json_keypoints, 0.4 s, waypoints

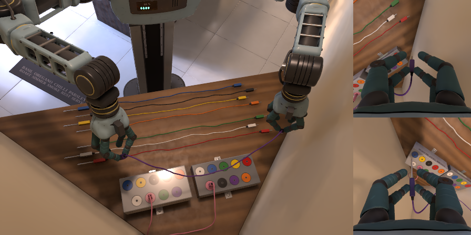R 598 -201 265, 41 -2 -91, -47 86 -23, 17, tips 19 -17 131, 19 17 131, -19 11 130, -19 -11 130. L 602 275 235, 20 16 -97, 50 83 24, 21, tips 19 19 131, 19 -18 131, -19 -12 130, -19 11 129. Base. Camera 819 -126 906, -40 13 -91, 22 98 5
{"right": {"points": [549.5, -198.6, 374.9, 607.0, -216.9, 269.5, 589.6, -184.9, 261.1], "thumb": [18.6, -16.8, 131.2], "index": [18.6, 16.8, 131.3], "middle": [-18.6, 11.3, 130.1], "ring": [-18.6, -11.1, 129.9]}, "left": {"points": [578.3, 256.5, 351.0, 612.5, 292.3, 239.7, 592.0, 258.0, 230.0], "thumb": [18.6, 18.8, 131.0], "index": [18.6, -18.4, 131.1], "middle": [-18.6, -11.7, 130.0], "ring": [-18.6, 10.7, 129.3]}, "base": [0.0, 0.0, 0.000]}

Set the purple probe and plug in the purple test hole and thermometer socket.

{"right": {"points": [549.4, -198.6, 374.8, 606.9, -216.9, 269.4, 589.3, -184.7, 261.0], "thumb": [18.6, -17.0, 131.4], "index": [18.6, 17.2, 131.3], "middle": [-18.6, -9.6, 119.2], "ring": [-18.6, 9.7, 118.9]}, "left": {"points": [578.9, 255.4, 350.3, 613.4, 291.6, 239.2, 592.4, 256.7, 229.2], "thumb": [18.6, 19.2, 131.4], "index": [18.6, -19.2, 131.2], "middle": [-18.6, 8.4, 119.6], "ring": [-18.6, -9.3, 118.8]}, "base": [-0.1, -0.1, 0.000]}
